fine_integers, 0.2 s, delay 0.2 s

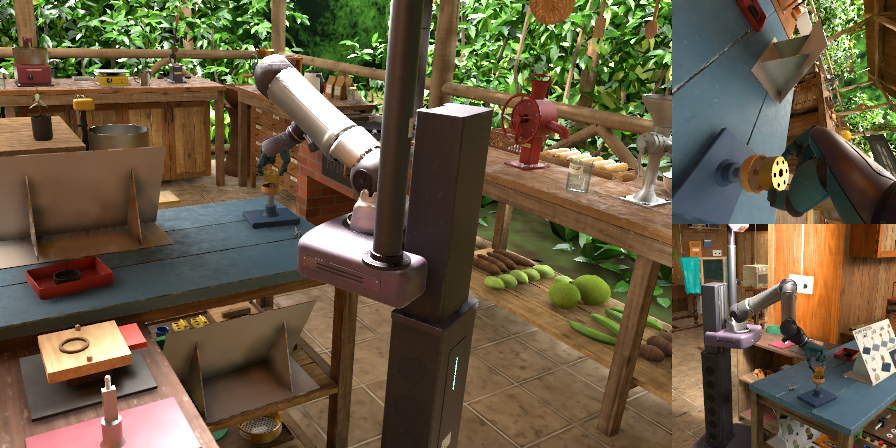R 608 -287 158, 37 -24 -90, 61 79 4, 28, tips 15 16 124, 15 73 125, 6 45 63, -10 43 56, -22 42 51. Base. Camera -553 1037 626, 53 -78 -34, -81 -58 5
60841,-28715,15768,8764,25425,-1554,2788,1465,1576,12424,1492,7252,12534,631,4475,6265,-1014,4316,5570,-2197,4193,5086,0,0,0

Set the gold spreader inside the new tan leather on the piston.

60806,-28669,15609,8762,25423,-1562,1288,1665,3776,12024,1754,5166,12002,632,4477,6257,-1026,4343,5546,-2138,4127,5096,12,-5,2
